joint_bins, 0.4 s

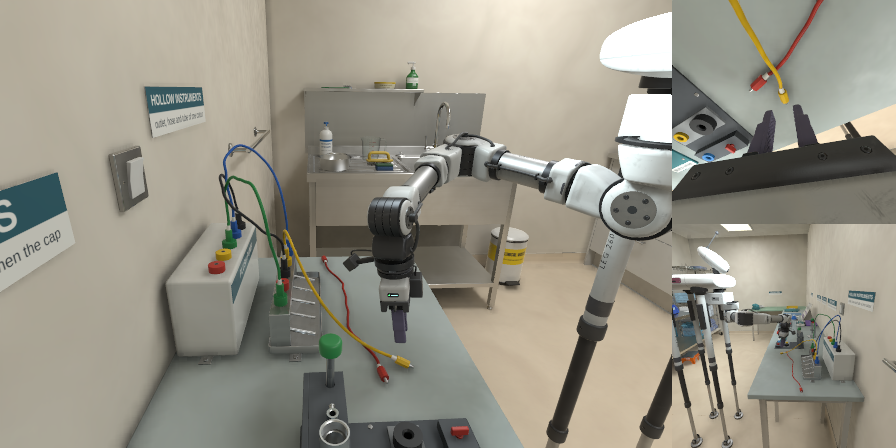R joints 61 96 -97 118 -80 83 73, 638 -11 904, -14 5 -99, -31 -95 0, 26. Torso joints 668. Base. Camera 805 551 1325, -7 -94 -35, -100 7 1

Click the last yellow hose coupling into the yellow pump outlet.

124 120 121 117 133 132 120 61 129 128 128 128
